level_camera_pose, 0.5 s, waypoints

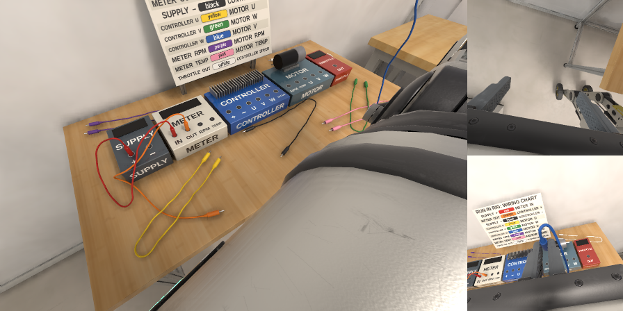R 338 -12 522, -48 47 74, 84 0 54, 11. L -487 263 -177, -11 98 17, 83 0 56, 110. Base. Head -43 54. Camera 480, 0 81 58, 100 0 0
R585497381452547574584500554011 L378566206489598517583500556110 B500500500 E500500

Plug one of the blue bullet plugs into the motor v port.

R570473370444536575580500560000
